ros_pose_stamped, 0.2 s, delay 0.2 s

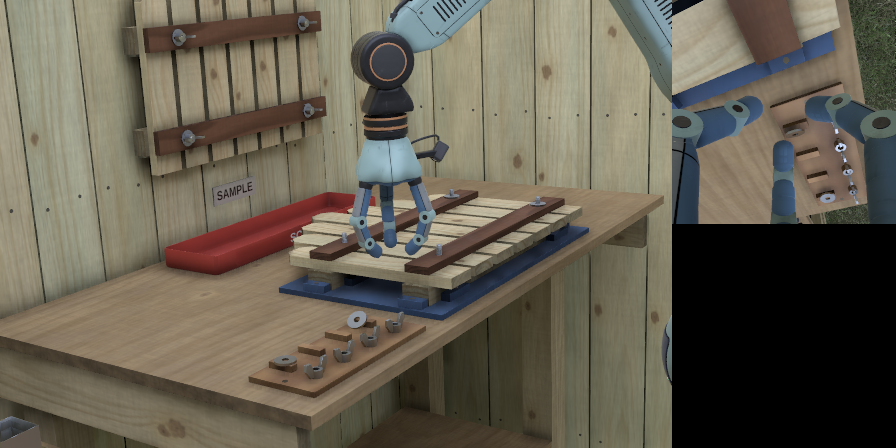R 366 247 107, -1 -1 -100, -52 86 -1, 38, tips 0 -27 147, 23 13 147, -23 13 147. Base. Camera -211 1445 467, 47 -85 -24, -88 -47 -6
pose: {position: {x: 0.3660, y: 0.2466, z: 0.1073}, orientation: {x: 0.268, y: -0.963, z: 0.004, w: 0.005}}
gripper: {position: 0.0375}
thumb: {thumb_x: 0.0000, thumb_y: -0.0269, thumb_z: 0.1467}
index: {index_x: 0.0230, index_y: 0.0134, index_z: 0.1467}
middle: {middle_x: -0.0235, middle_y: 0.0129, middle_z: 0.1466}
base: {forward: 0.0000, left: 0.0000, turn_left: 0.000}

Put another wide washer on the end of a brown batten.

pose: {position: {x: 0.3859, y: 0.3662, z: 0.1060}, orientation: {x: 0.357, y: -0.934, z: 0.000, w: 0.002}}
thumb: {thumb_x: 0.0000, thumb_y: -0.0265, thumb_z: 0.1467}
index: {index_x: 0.0231, index_y: 0.0135, index_z: 0.1466}
middle: {middle_x: -0.0237, middle_y: 0.0127, middle_z: 0.1466}
